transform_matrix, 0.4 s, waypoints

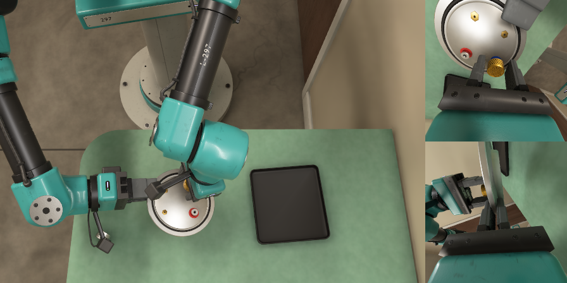R 730 -80 971, 3 96 -29, -2 -29 -96, 8. L 733 4 975, -2 -29 -96, -99 -12 6, 41. Camera 944 11 1769, -34 6 -94, 18 98 -1
right matrix: 0.999 -0.018 0.032 0.730 -0.036 -0.289 0.957 -0.080 -0.008 -0.957 -0.290 0.971; gripper: 0.008
left matrix: 0.136 -0.991 -0.020 0.733 -0.950 -0.125 -0.287 0.004 0.281 0.058 -0.958 0.975; gripper: 0.041

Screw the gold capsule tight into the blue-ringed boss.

right matrix: 0.999 -0.014 0.033 0.730 -0.036 -0.282 0.959 -0.080 -0.004 -0.959 -0.282 0.971; gripper: 0.000
left matrix: 0.807 -0.591 -0.022 0.733 -0.571 -0.769 -0.287 0.004 0.152 0.244 -0.958 0.975; gripper: 0.034
